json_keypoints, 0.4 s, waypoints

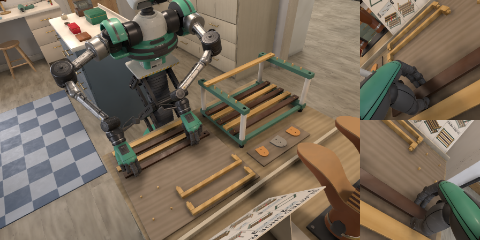R 544 -408 25, 2 1 -100, 100 -2 1, 27, tips 15 26 125, 24 67 126, 6 69 125, -10 40 66, -21 39 59. L 550 -119 25, 1 0 -100, -100 3 -1, 27, tips 15 -26 125, 24 -68 126, 7 -68 126, -10 -40 66, -22 -39 59. Base. Camera 1251 -521 839, -68 35 -65, 53 84 -11
{"right": {"points": [542.0, -409.0, 144.6, 520.1, -407.8, 24.2, 567.4, -408.8, 24.9], "thumb": [15.1, 25.6, 124.8], "index": [24.0, 67.0, 125.7], "middle": [6.1, 68.8, 125.0], "ring": [-9.7, 40.4, 65.9], "little": [-21.4, 38.8, 59.4]}, "left": {"points": [549.6, -119.9, 144.6, 527.0, -118.8, 24.4, 574.0, -120.0, 24.7], "thumb": [14.8, -25.9, 124.9], "index": [24.0, -67.5, 125.8], "middle": [6.5, -68.3, 125.7], "ring": [-9.9, -40.3, 66.0], "little": [-21.6, -38.8, 59.2]}, "base": [0.0, 0.0, 0.000]}

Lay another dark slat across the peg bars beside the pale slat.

{"right": {"points": [543.3, -409.1, 144.5, 528.9, -408.2, 24.5, 559.2, -408.5, 24.6], "thumb": [15.5, 32.6, 123.1], "index": [23.2, 61.3, 124.5], "middle": [6.1, 64.4, 124.6], "ring": [-9.8, 40.2, 65.5], "little": [-20.7, 39.3, 59.5]}, "left": {"points": [549.9, -119.9, 144.4, 536.3, -119.0, 24.3, 565.3, -119.7, 24.6], "thumb": [16.2, -39.5, 121.3], "index": [23.2, -59.9, 124.0], "middle": [6.0, -61.8, 123.6], "ring": [-9.9, -40.3, 64.0], "little": [-21.0, -38.8, 57.7]}, "base": [0.0, 0.1, 0.000]}
